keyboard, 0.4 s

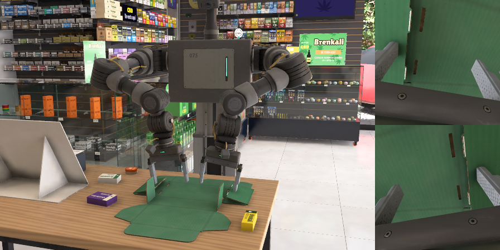R -65 455 1383, 15 99 -5, -95 16 28, 110. L 101 454 1334, -15 99 5, -94 -16 29, 110. Base. Camera 494, 0 18 98, 100 1 0

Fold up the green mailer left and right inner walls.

R> a25 r58 w25 i1 j3 x40 L> d35 r57 w9 k1 l3 x40
